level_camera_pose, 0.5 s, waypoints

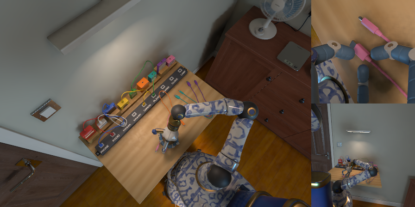R 57 1036 170, -22 82 -53, 33 58 74, 26, tips 0 -22 132, 18 10 133, -18 10 133. Base. Camera 1052, 0 92 39, 100 0 0
R514759293478582447533558574026t500500500i500500500m500500500 B500500500

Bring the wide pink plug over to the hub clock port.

R515762293478582447533558575009t500507500i492495500m509495500
